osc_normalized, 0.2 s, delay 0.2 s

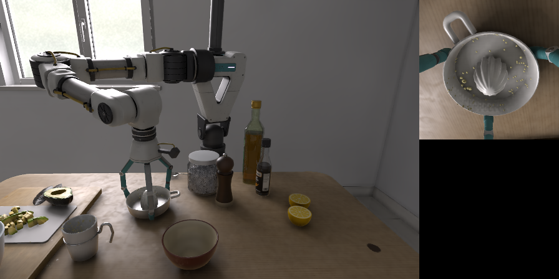R 362 -375 23, -12 1 -99, 40 -92 -6, 114, tips 0 -62 200, 56 32 200, -56 31 199. Base. Camera 993 -466 405, -87 39 -30, 41 91 0

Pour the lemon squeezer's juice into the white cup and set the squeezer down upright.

[-0.003, -0.001, -0.005, 0.000, 0.000, 0.000, -0.27, 0.000, -0.018, -0.001, 0.007, 0.003, 0.003, -0.028, 0.014, -0.003, 0.000, 0.000, 0.000]
